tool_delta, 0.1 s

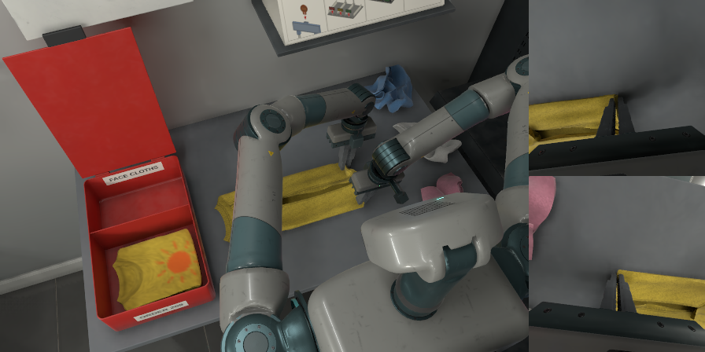R 219 1110 640, -12 98 14, -95 -8 -30, 4. L 181 1111 763, -5 100 -8, 95 7 30, 7. Base. Camera 1126, -5 83 55, 100 6 0

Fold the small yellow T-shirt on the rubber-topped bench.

R500501503500500500498 L500500499500500500501 B500500500
